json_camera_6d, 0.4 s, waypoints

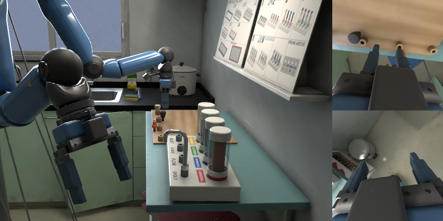R -114 133 541, 34 94 -3, -63 20 -75, 94. L -4 -27 1380, -1 96 28, 2 28 -96, 37. Base. Camera 486, 2 -96 -28
{"right": {"position": [-0.114, 0.133, 0.541], "rotation": [0.692, -0.277, -0.666, -0.635, 0.204, -0.745], "gripper": 0.094}, "left": {"position": [-0.004, -0.027, 1.380], "rotation": [1.000, 0.007, 0.024, 0.021, 0.277, -0.961], "gripper": 0.037}, "base": [0.000, 0.000, 0.000]}

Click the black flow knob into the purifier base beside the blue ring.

{"right": {"position": [-0.114, 0.133, 0.541], "rotation": [0.692, -0.278, -0.666, -0.635, 0.204, -0.745], "gripper": 0.094}, "left": {"position": [-0.014, -0.023, 1.475], "rotation": [0.999, 0.022, 0.025, 0.018, 0.281, -0.960], "gripper": 0.037}, "base": [0.000, 0.000, 0.000]}
